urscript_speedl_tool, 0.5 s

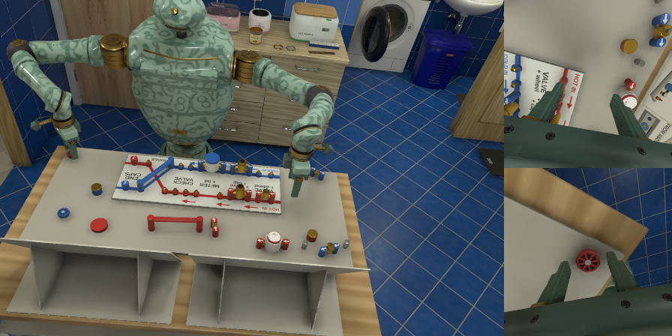R -535 1005 1087, 0 100 0, -62 0 79, 54. L 222 872 872, 1 100 0, 3 0 -100, 69. Base. Camera 1045, 7 68 73, 99 -11 0

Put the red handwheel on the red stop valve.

speedl(in_tool([0.000, -0.001, 0.020, 0.00, 0.00, 0.00]), a=5) # right
rq_move(130) # right
speedl(in_tool([0.000, 0.000, 0.000, 0.00, 0.00, 0.00]), a=5) # left
rq_move(95) # left
set_base([0.000, 0.000, 0.000])
